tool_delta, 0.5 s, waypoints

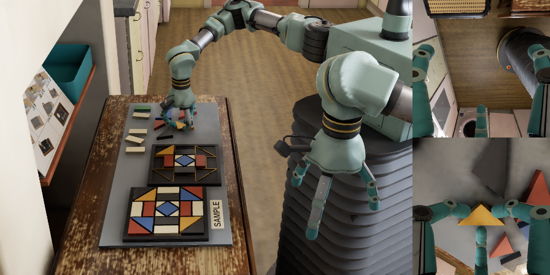R -73 832 1433, 0 100 -1, -44 1 90, 35, tips 0 -26 132, 22 12 133, -22 13 132. L 218 547 679, 0 100 0, -51 0 86, 142, tips 0 82 147, 71 -41 147, -71 -41 147. Base. Camera 1600, 1 52 85, 100 -1 0

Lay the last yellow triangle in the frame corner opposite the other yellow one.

R500500500500500500479t500504500i495498500m504498500 L500500500500500500500 B500500500
